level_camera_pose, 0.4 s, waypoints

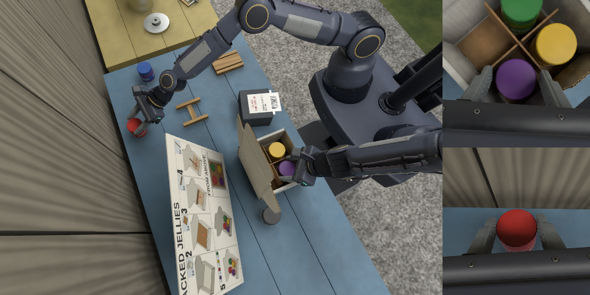R -319 797 365, -71 57 -41, -50 0 87, 55. L 209 791 201, -39 91 16, 38 0 93, 65. Base. Camera 861, -1 94 33, 100 1 0
R420699341429557459450500587055 L552698300461591516538500593065 B500500500

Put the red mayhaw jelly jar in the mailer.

R420696341429557459450500587045 L552695300461591516538500593063
